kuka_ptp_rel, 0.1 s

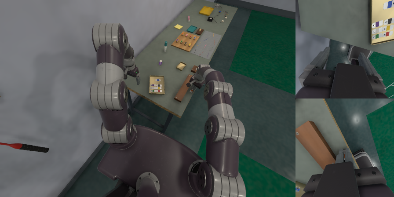R joints -14 71 10 42 -6 52 40, 631 -60 14, 12 -5 -99, -38 -93 0, 8. L joints 26 24 24 95 0 38 -26, 418 362 118, 0 0 -100, 0 -100 0, 94. Torso joints 685. Camera 3 32 745, 45 23 -86, 45 -89 0

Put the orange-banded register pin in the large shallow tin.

R: PTP_REL {A1 0.06, A2 -1.26, A3 0.87, A4 1.41, A5 0.35, A6 -0.30, A7 3.75}
R: GRIP(9.1)
